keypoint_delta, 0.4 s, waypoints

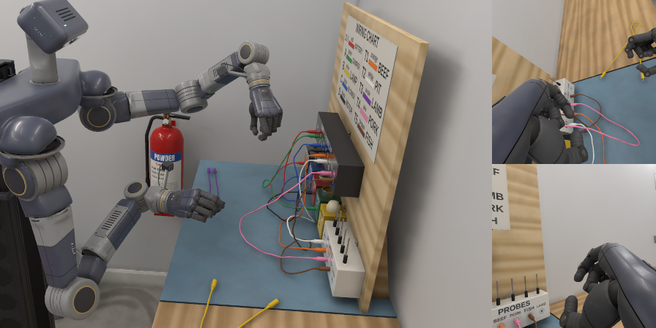R -19 592 1010, 93 37 1, 28 -68 -68, 11, tips 17 28 106, 18 65 108, 6 44 74, -10 40 66, -22 39 60. L 65 456 1180, -1 100 3, -38 -3 93, 9, tips 17 -30 107, 18 -64 108, 6 -44 74, -10 -40 66, -21 -39 60. Base. Camera 786, 3 41 91, 100 -7 0

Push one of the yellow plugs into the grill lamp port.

R500500501500500499500500499t500500500i499500500m500500501l500500500 L500500500501500500501500500t500500500i500501499m500500500r500500500l500500500 B486413502
